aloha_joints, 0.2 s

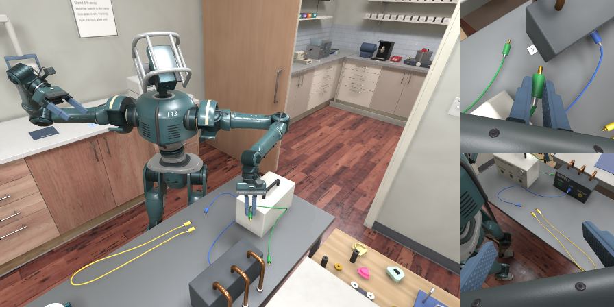R joints 93 74 -42 108 -37 93 -43, 317 -235 522, 6 78 -62, 97 11 22, 110. L joints 63 93 -69 121 -108 65 38, 416 424 196, 42 5 -91, 9 -100 -1, 14. Torso joints 482. Base. Camera 1132 388 899, -85 -6 -53, -8 100 2
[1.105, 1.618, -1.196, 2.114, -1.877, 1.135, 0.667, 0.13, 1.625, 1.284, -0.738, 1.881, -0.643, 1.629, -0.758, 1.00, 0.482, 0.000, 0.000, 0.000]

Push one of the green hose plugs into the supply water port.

[1.084, 1.493, -1.193, 2.234, -2.062, 1.317, 1.131, 0.00, 1.625, 1.283, -0.738, 1.881, -0.644, 1.629, -0.758, 1.00, 0.482, 0.000, 0.000, 0.000]
